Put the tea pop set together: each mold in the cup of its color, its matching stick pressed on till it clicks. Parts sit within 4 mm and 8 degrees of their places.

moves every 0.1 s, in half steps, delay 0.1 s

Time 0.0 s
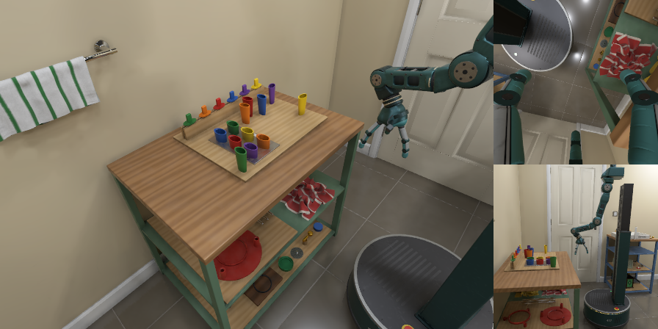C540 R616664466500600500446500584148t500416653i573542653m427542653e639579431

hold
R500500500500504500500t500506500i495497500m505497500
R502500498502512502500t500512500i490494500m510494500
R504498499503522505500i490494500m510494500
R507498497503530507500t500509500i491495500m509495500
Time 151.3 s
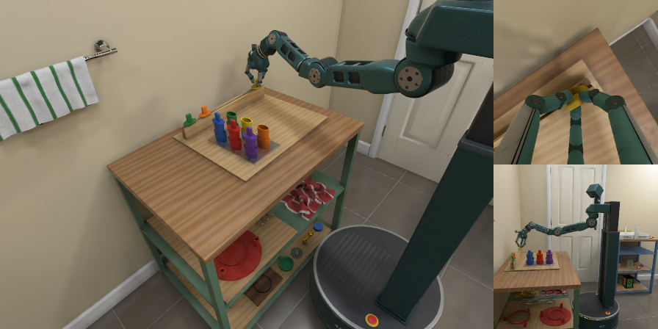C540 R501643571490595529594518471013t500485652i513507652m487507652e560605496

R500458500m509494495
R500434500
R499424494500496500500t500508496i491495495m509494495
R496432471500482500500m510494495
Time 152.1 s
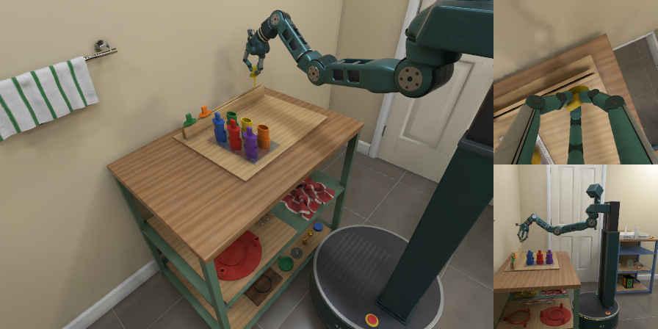C540 R500624560485595526598518491012t500486652i513507652m488507652e559603496

R488488420497462495500i489493494m511492493
R488490422496462497500i489493494m511492493
R490490422496462497500i489493494m511492493
R490490420496460497500i489493494m511492493
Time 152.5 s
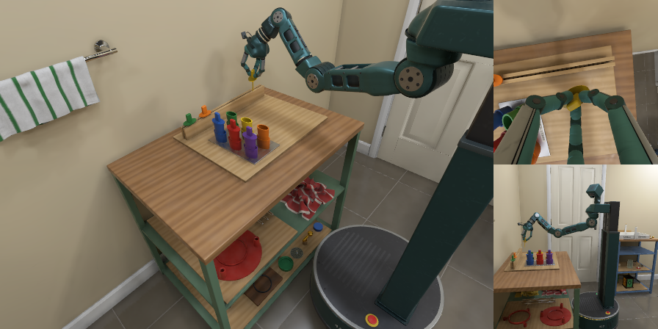C540 R497621543481596521597515518011t500486652i512507652m488507652e557608493

R490492422497462495500i490493494m511492493
R487494424497462495500i490493494m511492493
R489494426496464497500i490493494m511492493
R492498443496472497500i490493494m511492493
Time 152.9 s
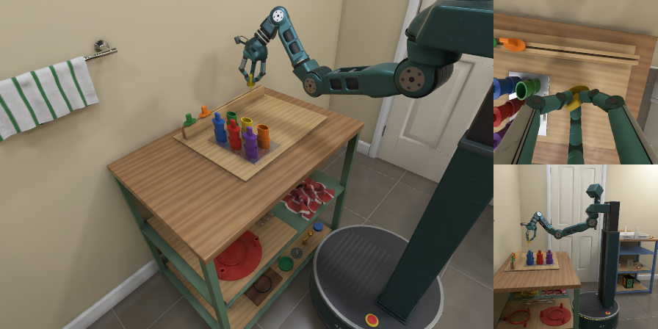C540 R495620527479597514589513543011t500486652i512507652m488507652e555610490

R494502462498482498500i490493494m511491493
R498502481498490500500i490493494m511491493
Ri490493494m511491493
Ri490493494m511491493
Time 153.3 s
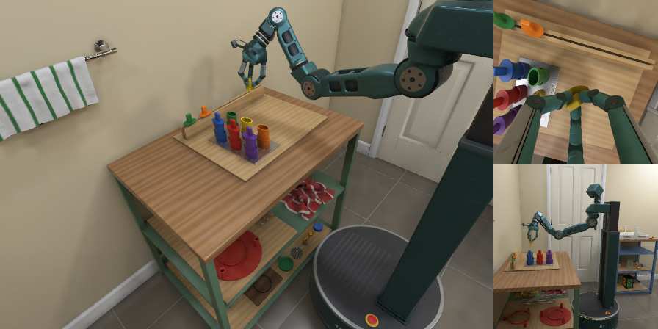C540 R494620520478597511583513553011t500486652i512507652m488507652e553612487

R500500502i490493494m511491493
Ri490493494m511491493
Ri490493494m511491493
R500500500i490493494m511491493
Ri490493494m511491493e500498498
R500502500i490493494m511491493e503496496
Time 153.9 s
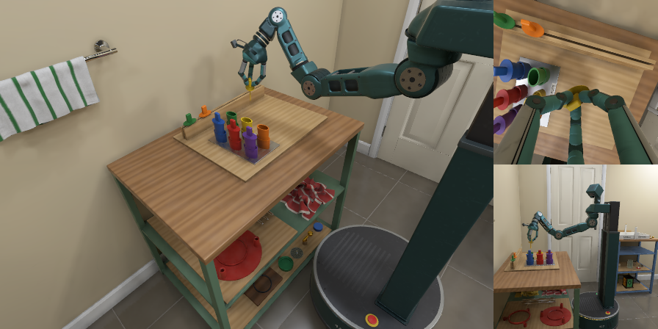C540 R494620520478597510584513553011t500486652i512507652m488507652e553612488

Ri490493494m511491493e503494495
Ri490493494m511491493e504494493
Ri490493494m511491493e506492493
Ri490493494m511490493e506490493
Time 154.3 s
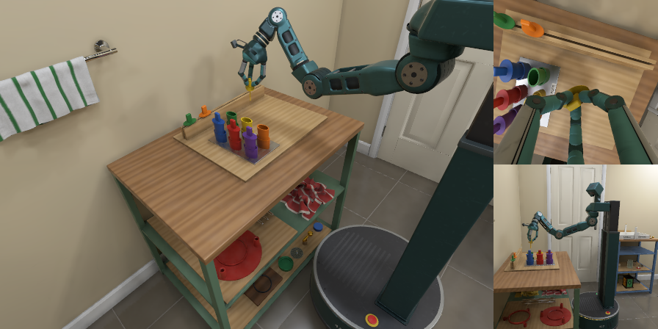C540 R494620520478597510584513553011t500486652i512507652m488507652e554610487

Ri490493494m511490493e506488491
Ri490493494m511490493e508488491
Ri490493494m511490493e508486489
Ri490492494m510490493e508484489
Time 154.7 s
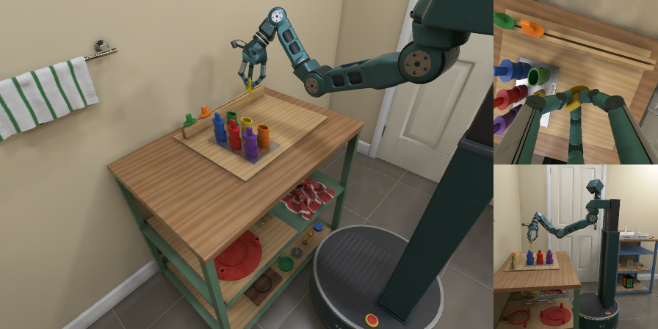C540 R494620520478597510584513553011t500486652i512507652m488507652e555608485

Ri491492495m510490493e508482489
Ri491492495m510490493e508482489
Ri491492495m510490493e508482489
Ri490492494m510490493e508482489
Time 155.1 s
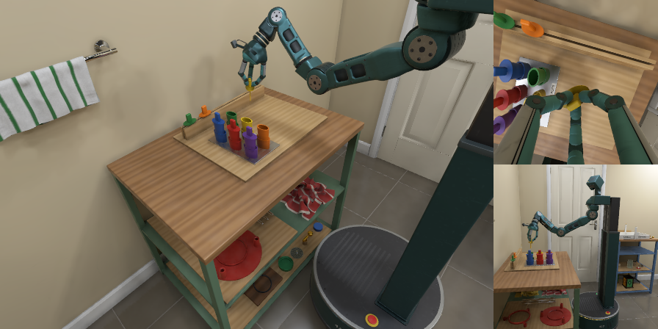C540 R494620520478597510584513553011t500486652i512507652m488507652e557604483

Ri490492494m510490493e508480489
Rt500510495i491492494m510490493e508478489
Ri491492494m510490493e508476489
Ri491492495m510490493e509476488
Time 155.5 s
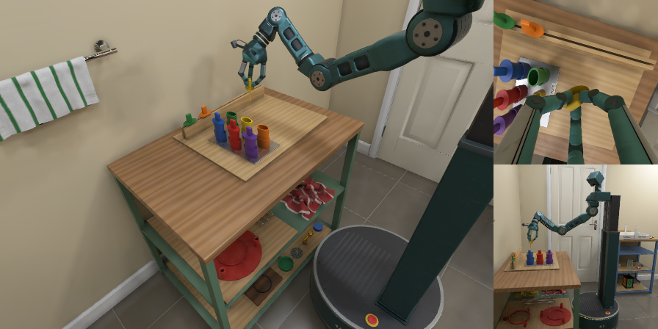C540 R494620520478597510584513553011t500486652i512507652m488507652e559600481

Ri491492495m510490493e508474489
Ri491492495m510490493e508474489
Ri491492495m510490493e508474489
Ri491492495m510490493e508474489
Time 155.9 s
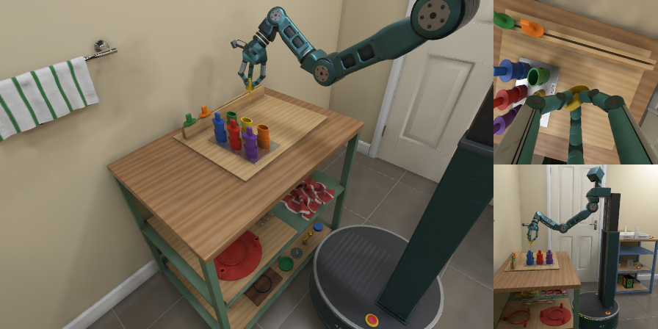C540 R494620520478597510584513553011t500486652i512507652m488507652e561595479

Ri491492495m510490493e508472491
Ri491492494m510490493e506474491
Rt500511495i491492494m510490493e506478493
R500498500i491492494m510490492e503482495
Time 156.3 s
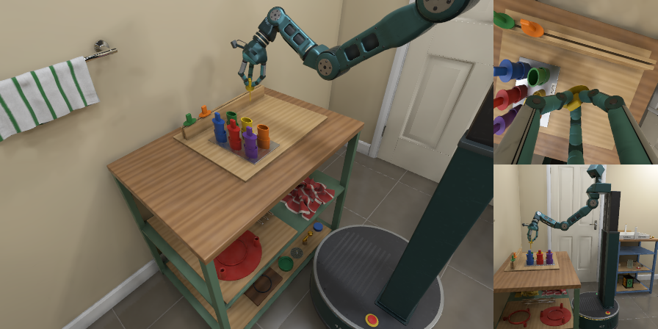C540 R494620520478597510584513553011t500486652i512507652m488507652e562589477

Ri491492495m510489493e503486496
Ri491492495m510489493e503488496
Ri491492495m510489493
R500498500i491492495m510489493
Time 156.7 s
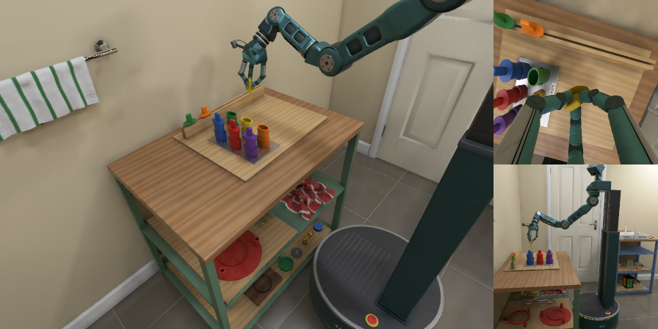C540 R494620520478597510584513553011t500486652i512507652m488507652e563586476

Ri491492495m510489493
Ri491492495m510489493
Ri491492494m510489492
Ri491492494m510489492
Ri491492494m510489493
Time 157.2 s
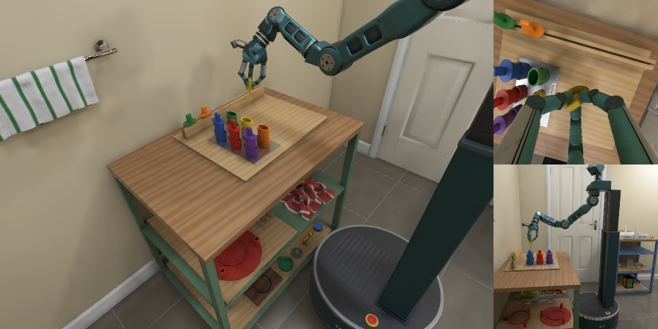C540 R494620520478597510584513553011t500486652i512507652m488507652e563586476

R500498498i492492494m510489493
R500490492500496500500i492493495m510489493
R498482481500488498500i492493495m510489493
R494480460498478498500t500511494i492493495m510489493
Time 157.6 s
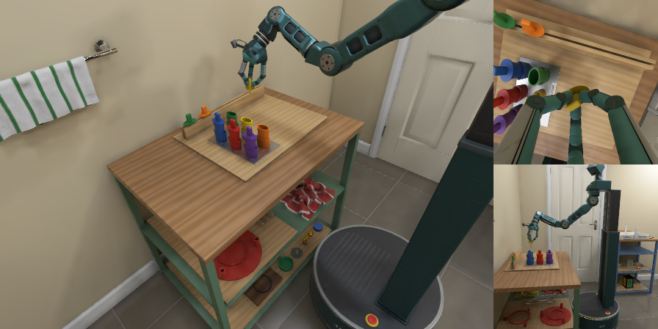C540 R494619520478597510583513554011t500486652i512507652m488507652e563586476

R490484441498472498500i492493495m510489493
R489490428498468498500i492493495m510489493
R489494426499466496500i492493495m510489493
R489500424499464496500i492493495m510489493
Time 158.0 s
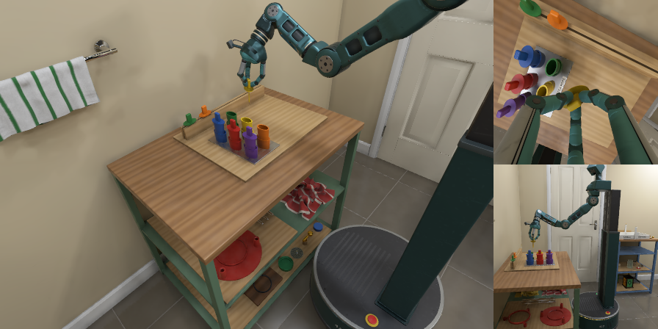C540 R493616509478597506572512568011t500486652i512507652m488507652e561586473

R489502426496464497500i492493495m510489493
R491508429496466497500i492493495m510489493
R491512435498470498500i492493495m510489493
R493516454498476498500i492493495m510489493
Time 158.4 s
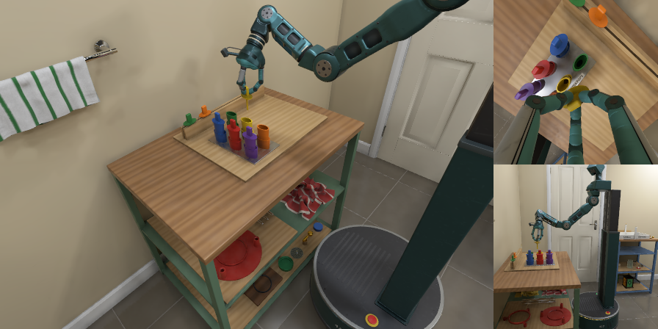C540 R490617493480598499553512584011t500486651i513507652m488507652e558587469

R495516474498484498500i492493495m510489493
R498512489i492493495m510489493
Ri492493495m510489493
Ri492493495m510489493
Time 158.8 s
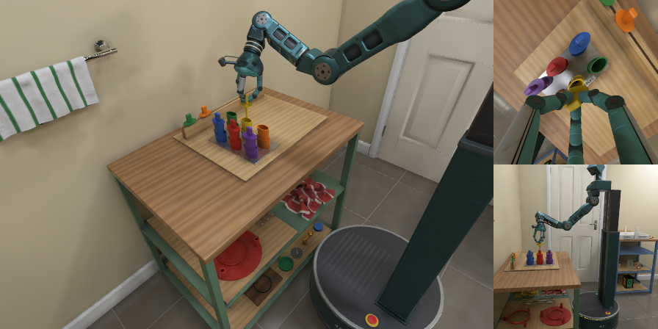C540 R489620486482598496542511590011t500486651i513507652m488507652e556588466

Ri492493495m510489493
R500500500500498500500i492493495m510489493
R498508502500496500500i492493495m510489493
R495518503500492500500i492493495m510489493
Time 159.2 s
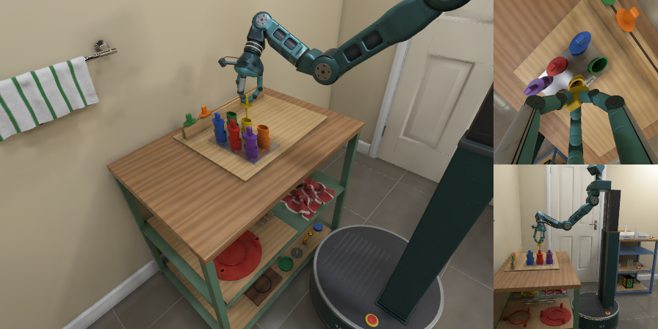C540 R489620486482598496541511590011t500486651i513507652m488507652e556588466

R497534504502484500500i492493495m510489493
R500548500504478503500i492493495m510489493
R500552498504478503500i492493495m510489493
R500546498502484500500i492493495m510489493
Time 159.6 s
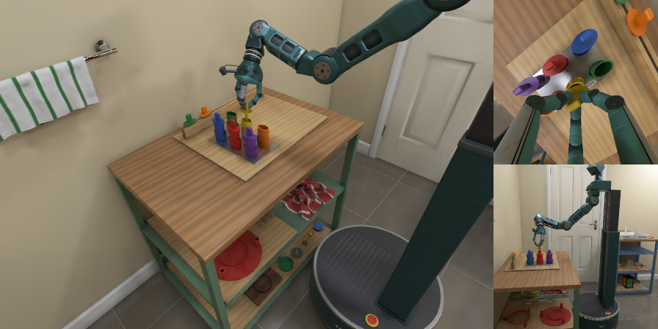C540 R489628487481598495530510595011t500486651i513507652m488507652e556587466

R500536500i492493495m510489493
R500526500500496500500i492493496m510489493
R500520500i492493496m510489493
R500518500i492493496m510489493
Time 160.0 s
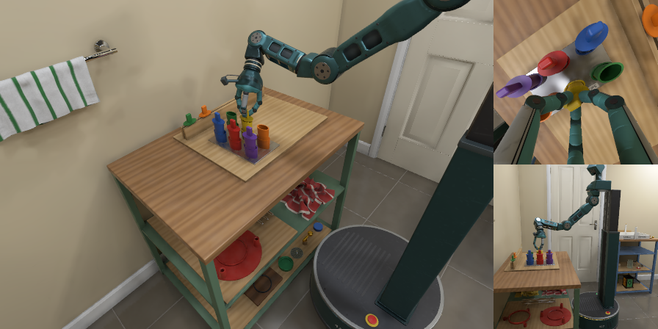C540 R489635486482598494524510596011t500486651i513507652m488507652e556587466

R500524500i492493495m510489493
R500528500t499510495i492493495m510489493
R500538500i493493495m510489493
R500546500t500509496i489493494
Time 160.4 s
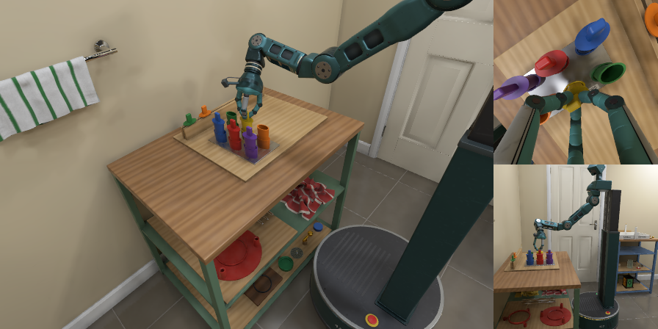C540 R489637487480598495524510597010t500486651i512507651m488507651e556587466

R502538498
hold
hold
hold
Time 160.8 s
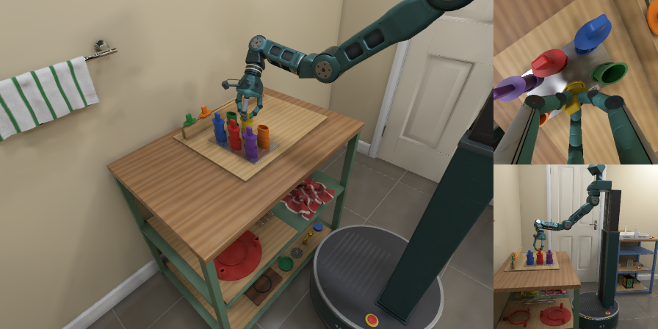C540 R489639487480598495524510597010t500486651i511506650m489507649e556587467

R500508498
R500486498
R498484498
R500486498t500508497i493496496m509495496
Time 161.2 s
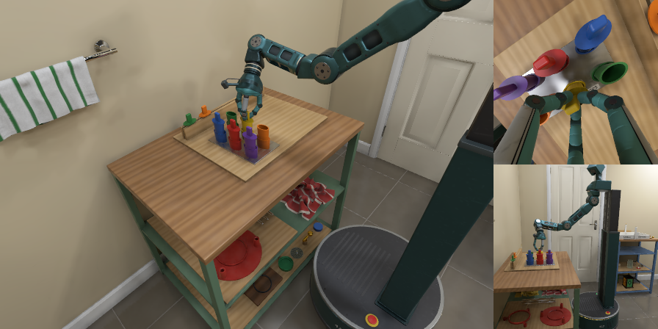C540 R489637487482598494524510596010t500486652i510506650m488507651e556587466

Rt500503499i498499499m503498499
R502496500t500499500i501500500m499500500
Ri501501500m499501500
Rt500498499i502501499m498501499
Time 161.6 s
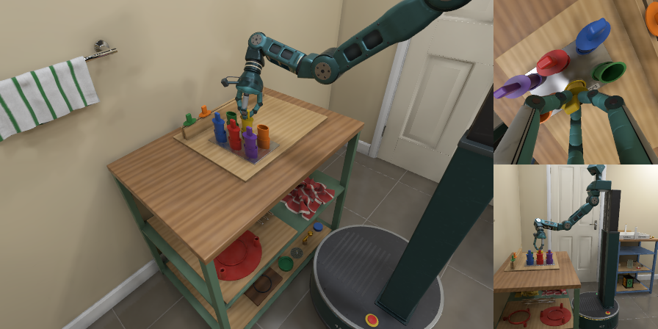C540 R489636486481598495524510596012t500484652i511507651m487507651e556587466

Rt500498499m498501499
Rt500494500i506503501m495503500
Rt500494500i507504501m494504501
Rt500495501i506504502m495503502
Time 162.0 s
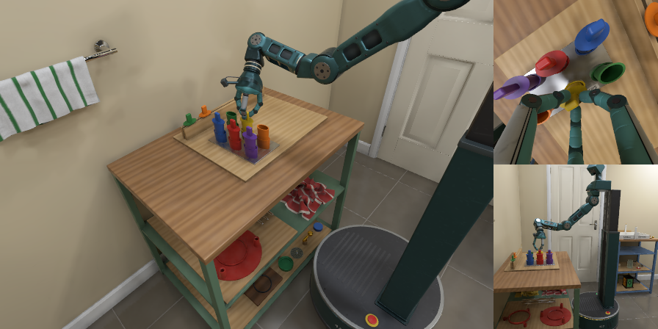C540 R489636486481598494524510596020t500480652i515508651m484509651e556587466

Ri504502501
Ri503501501m498501501
R500500500t500499500
R500496498
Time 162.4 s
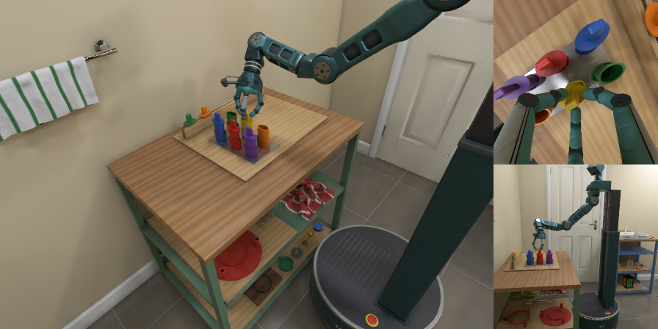C540 R489636487481598494524510596029t500477653i520511652m480512652e556587466

R500480498
R500462500
R493436505
R484420509
